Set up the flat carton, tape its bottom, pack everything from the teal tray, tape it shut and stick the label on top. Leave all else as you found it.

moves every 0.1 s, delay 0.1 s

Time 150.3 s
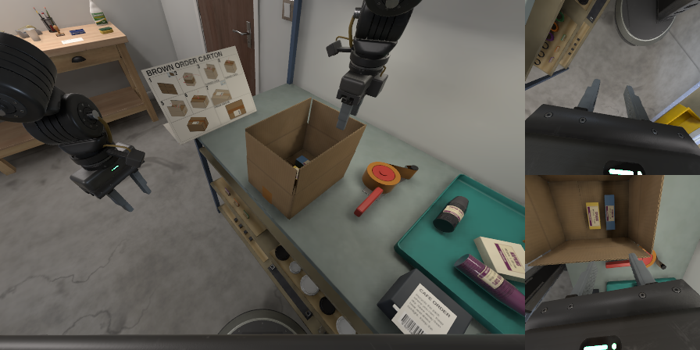C549 R552572361506600508563490577057e588490308 L425599319509599495458499409044e366515294 E500549

B499500503
B495500514
B489500529
L497500498 B484499545
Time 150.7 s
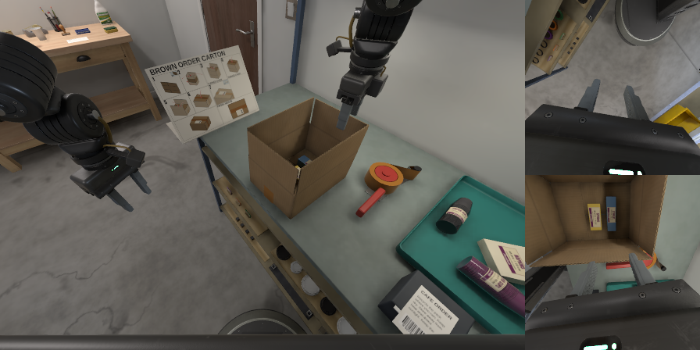C549 R552572361505600507563491577057e586490307 L424599319509599495458499409044e364515293 E500549

R496497497 B480499557
R497498498 L498499497 B477499566
B474498570
L501499499 B473498573
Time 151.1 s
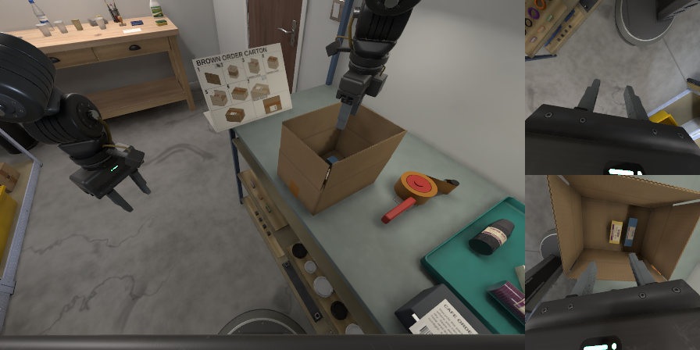C549 R552572361506600508563490577057e590490307 L424599319509599495458499409044e368515299 E500549

L500500499 B474498571
B477499564
B480499556
B483499546
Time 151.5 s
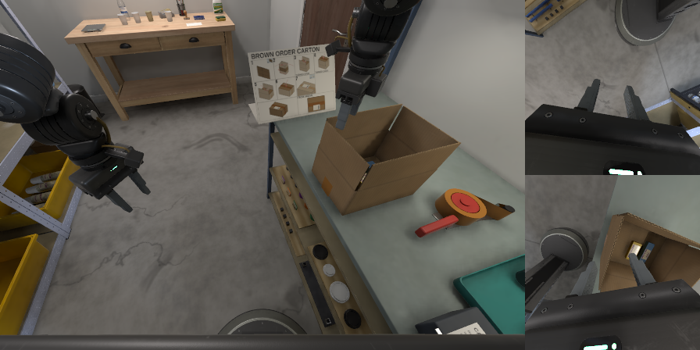C548 R552571361506600508563490577057e589490308 L424599319510599495458500409044e367515298 E500549

B489499532
R502501501 L502500501 B494500515
R503501501 L503500503 B493500504
B482500500
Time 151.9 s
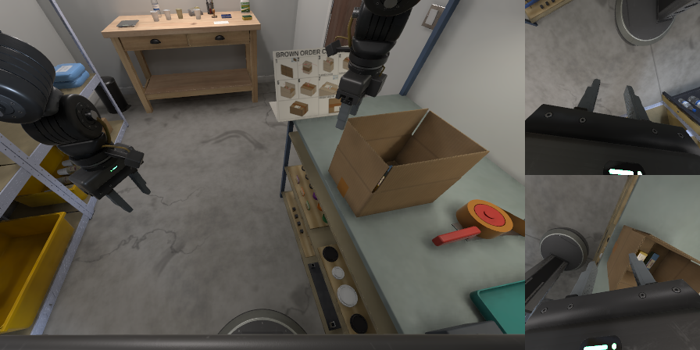C548 R552571362506600508563490577057e587490309 L424599319510599495458500409044e365515295 E500549

B468500500
B455500499
B446500498
B443500498
